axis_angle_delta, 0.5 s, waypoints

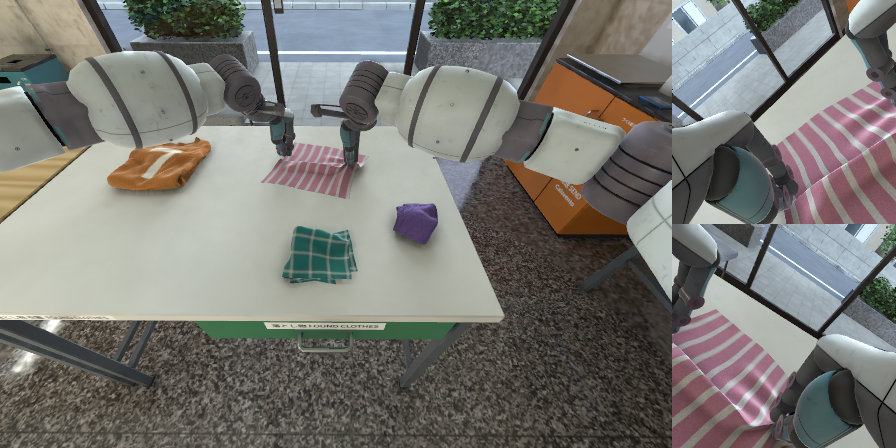R 885 -39 844, -1 1 -100, 100 -5 -1, 0, tips 20 48 154, 30 61 154, 7 62 155. L 923 156 843, 0 1 -100, -94 33 0, 0, tips 21 -57 150, 32 -65 155, 6 -59 152. Base. Head 0 48. Camera 245 0 1271, 67 0 -74, 0 -100 0

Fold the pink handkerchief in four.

right position: -0.1 -0.1 1.5; rotation: 0.05 -0.45 0.89 0.8; gripper: 0.0; thumb: 0.6 3.6 -1.6; index: -0.2 -2.1 -1.0; middle: -0.1 -1.2 -0.7
left position: -0.4 0.1 1.4; rotation: -0.08 0.49 0.87 0.9; thumb: 0.4 -2.0 -0.9; index: -0.3 1.9 -0.9; middle: 0.1 0.4 -0.2
base: 0.0 0.0 0.0
